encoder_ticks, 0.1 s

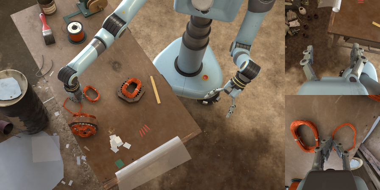R joints 64 26 35 15 -94 -78, 623 -510 8, 1 1 -100, 84 -54 0, 1. L joints 22 -3 119 20 -99 154, 540 146 90, 53 -37 -76, -58 -81 0, 104. Torso joints 290. Camera 1181 -66 1377, -43 -9 -90, -24 97 1
2774,2343,2446,2216,981,1159,1,2303,2017,3404,2272,918,3798,104,290

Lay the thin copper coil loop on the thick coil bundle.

2770,2346,2468,2222,968,1161,0,2302,2018,3405,2272,917,3798,104,290
